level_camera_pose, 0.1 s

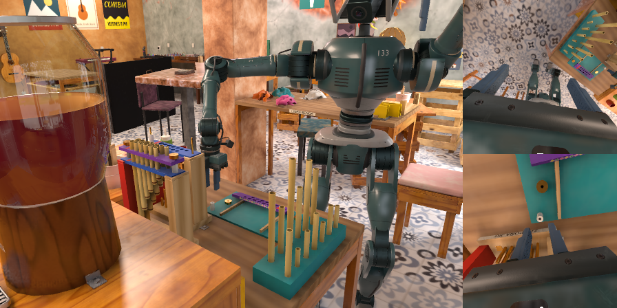R -81 509 1098, -1 100 1, 81 1 -59, 32. L 494 3 823, 0 100 0, -96 0 29, 110. Base. Camera 615, -1 34 94, 100 2 0
R480627524499600501581501441032 L623501456500600500404500529110 B500500500

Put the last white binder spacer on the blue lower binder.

R480632524500600500581500441032
